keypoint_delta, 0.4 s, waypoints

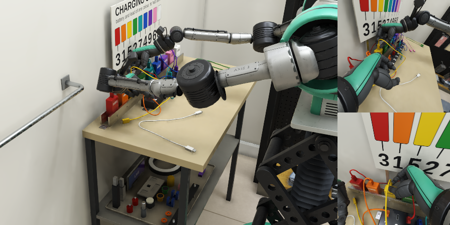R -112 631 1375, -31 82 -48, -88 -6 47, 0, tips 17 37 124, 16 58 126, 7 45 62, -10 43 55, -22 42 50. L -42 630 1228, 74 64 22, 28 0 -96, 15, tips 15 -26 124, 15 -68 125, 6 -43 74, -10 -40 66, -21 -39 59. Base. Camera 744, 2 50 87, 100 -4 0

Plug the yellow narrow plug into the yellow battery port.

R500509499502500500502500500t500535482i507463479m500500500r500500500l500500500 L499501500501500496498500505t500500500i499500500m500500499r500500500l501500499 B500500500
